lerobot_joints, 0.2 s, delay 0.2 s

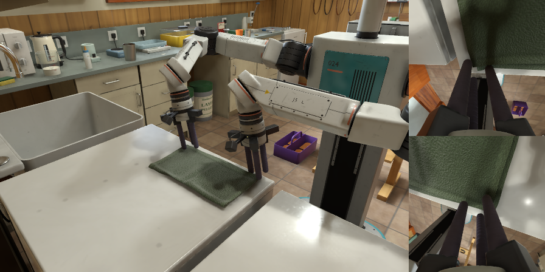R joints 121 73 56 110 -45 -90 -2, 540 -339 24, 0 25 -97, 87 -48 -12, 35. L joints 86 7 95 91 -43 -136 -39, 517 -79 20, -2 21 -98, 12 -97 -21, 32. Torso joints 643. Camera 1100 282 488, -63 -63 -46, -70 72 -2
{"right_j1.pos": 120.6, "right_j2.pos": 72.7, "right_j3.pos": 56.3, "right_j4.pos": 109.6, "right_j5.pos": -44.7, "right_j6.pos": -89.7, "right_j7.pos": -2.1, "right_grip.pos": 30, "left_j1.pos": 86.5, "left_j2.pos": 7.1, "left_j3.pos": 94.9, "left_j4.pos": 90.6, "left_j5.pos": -42.9, "left_j6.pos": -135.8, "left_j7.pos": -38.7, "left_grip.pos": 27, "t1.pos": 643.4}

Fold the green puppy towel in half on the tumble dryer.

{"right_j1.pos": 123.4, "right_j2.pos": 72.6, "right_j3.pos": 56.1, "right_j4.pos": 110.6, "right_j5.pos": -43.5, "right_j6.pos": -91.6, "right_j7.pos": 3.6, "right_grip.pos": 32, "left_j1.pos": 88.2, "left_j2.pos": 6.2, "left_j3.pos": 95.9, "left_j4.pos": 89.4, "left_j5.pos": -40.8, "left_j6.pos": -137.6, "left_j7.pos": -39.3, "left_grip.pos": 30, "t1.pos": 645.5}
